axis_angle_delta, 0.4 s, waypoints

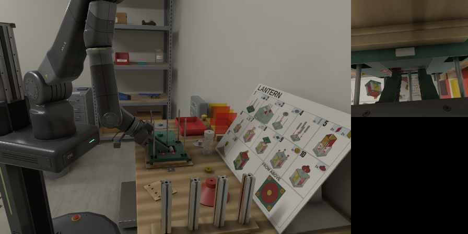R 481 44 39, 72 33 -61, -42 91 0, 24. Base. Camera 688 -660 406, -22 92 -32, 97 24 3

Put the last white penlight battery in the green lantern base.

position: -0.6 -0.1 1.0; rotation: -0.38 0.92 0.02 2.4; gripper: 2.4
base: 0.0 0.0 0.0
